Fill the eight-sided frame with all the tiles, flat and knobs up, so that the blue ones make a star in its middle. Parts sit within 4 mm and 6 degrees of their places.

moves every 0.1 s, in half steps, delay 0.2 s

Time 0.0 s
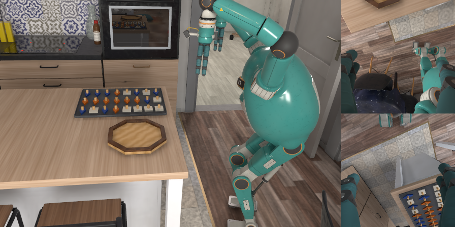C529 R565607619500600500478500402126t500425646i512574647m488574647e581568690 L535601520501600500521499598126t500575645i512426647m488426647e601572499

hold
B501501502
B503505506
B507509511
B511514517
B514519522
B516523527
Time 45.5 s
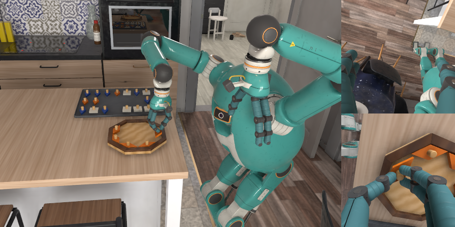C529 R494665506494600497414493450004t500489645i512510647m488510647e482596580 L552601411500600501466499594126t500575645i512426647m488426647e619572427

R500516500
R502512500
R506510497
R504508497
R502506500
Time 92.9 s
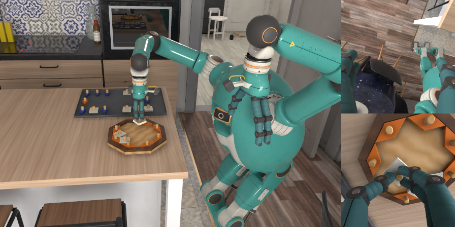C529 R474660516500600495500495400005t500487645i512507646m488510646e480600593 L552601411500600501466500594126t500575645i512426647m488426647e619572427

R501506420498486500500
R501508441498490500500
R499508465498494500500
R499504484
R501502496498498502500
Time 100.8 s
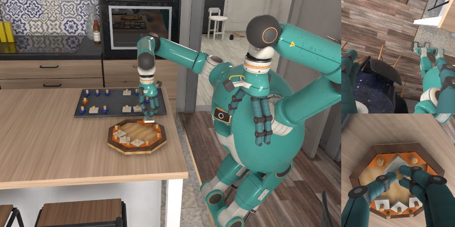C529 R483660521504600497579495439003t500488646i512510646m488508647e480603597 L552601411500600501466500594126t500575645i512426647m488426647e619572427

R506506425e500500427
R503508444e501504445
R502506467
R501504485
R501502496
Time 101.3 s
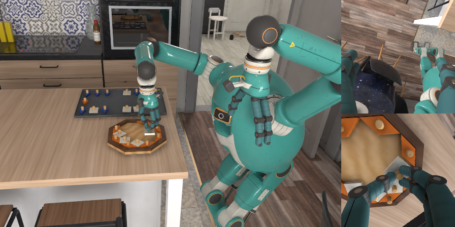C529 R484662502503600497579495438003t500488646i512510646m488508647e479603579 L552601410500600501466499594126t500575645i512426647m488426647e619572427

hold
hold
hold
R498508500
R498516500500498502500
R500522500
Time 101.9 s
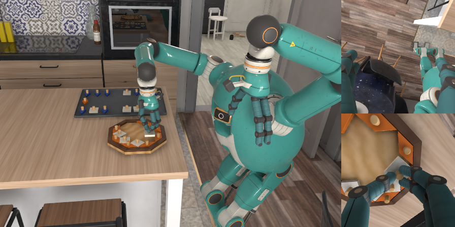C529 R484663502503600496579495438003t500488646i512510646m488508647e479604579 L552601411500600501466499594126t500575645i512426647m488426647e619572427

R500522500
R500520500
R500518500
R504514497
R505508495
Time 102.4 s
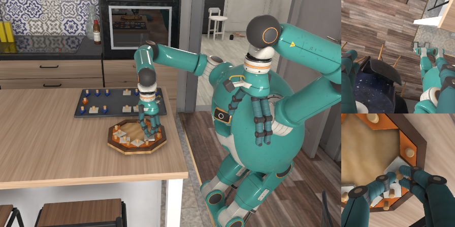C529 R484668502503600496579496439003t500488646i512510646m488508647e478607579 L552601411500600501466499594126t500575645i512426647m488426647e619572427

R503506495
R500506498
R500504500
R500502500
hold
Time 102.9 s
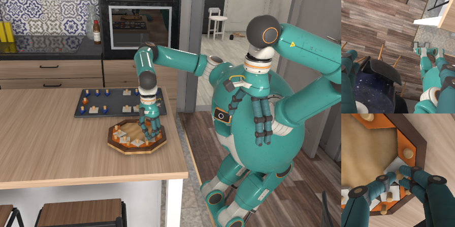C529 R485670501503600496579496439003t500488646i512510646m488508647e478608578 L552601411500600501466499594126t500575645i512426647m488426647e619572427

hold
R500502500t500502499i500499500m500499500
Rt500498499i500503500m500504500
R500502500t500493500i500508500m500509500
R500500500t500492500i500509500m500510500
R500488500m500508500
R500474500
R499464504
R498460511500498500500
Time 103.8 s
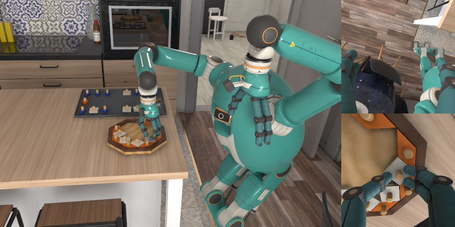C529 R485669501503600496579496439020t500480646i512518647m488518647e478607578 L552601411500600501466499594126t500575645i512426647m488426647e619572427

R490470533e504478530
R483484558
R478492584
R475498599
R471500603502498500500
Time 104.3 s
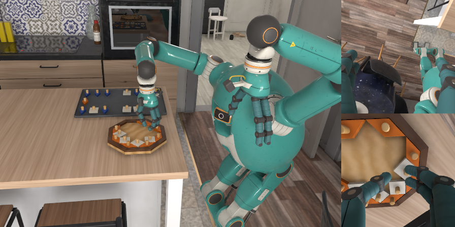C529 R482661510502600496580496440022t500480646i512519647m488519647e479603591 L552601410500600501466499594126t500575645i512426647m488426647e619572427

R471500603e519500598
R471502603502498498500e527498597
R471500603
R474500605
R473500603500498500500
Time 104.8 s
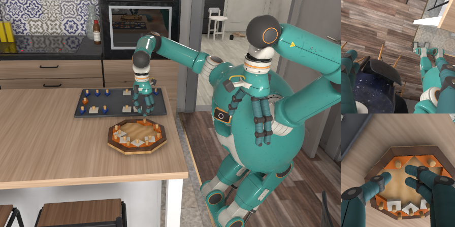C529 R474661539503600497581495441022t500480646i512519647m488519647e485604618 L552601410500600501466499594126t500575645i512426647m488426647e619572427

R473506599
R473512593
R480518575502498498500e536502548
R485520556
R490518533
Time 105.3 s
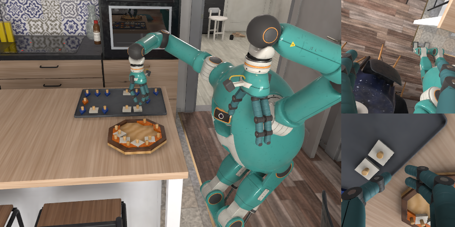C529 R467663567504600496581495442022t500480646i512519647m488519647e497607638 L552601411500600501466499594126t500575645i512426647m488426647e619572427

R495514515
R499506504
R500502500
hold
hold
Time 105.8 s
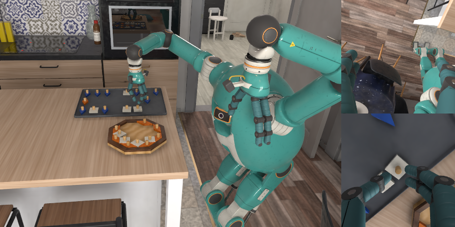C529 R466666573505600497582494443022t500480646i512519647m488519647e499607641 L552601411500600501466499594126t500575645i512426647m488426647e619572427

R500510500t500506500i500495500m500495500
R500520498
R500524498t500506500i500495500m500495500
R500524500500500502500t500506500i500495500m500495500
R500518500t500506500i500495500m500495500
R500510500t500506500i500495500m500495500
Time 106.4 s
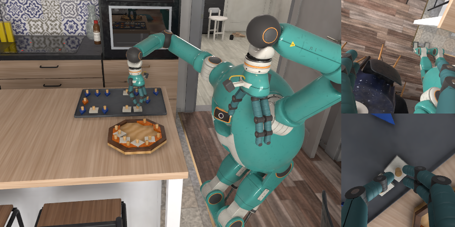C529 R466670573505600497582495442011t500486646i512514647m488514647e498608641 L552601411500600501466499594126t500575645i512426647m488426647e619572427

Rt500501500i500495500m500499500
Ri500494500
Rt500502499i500496499m500498499
Rt500505498i500499499m500496499
R500498500
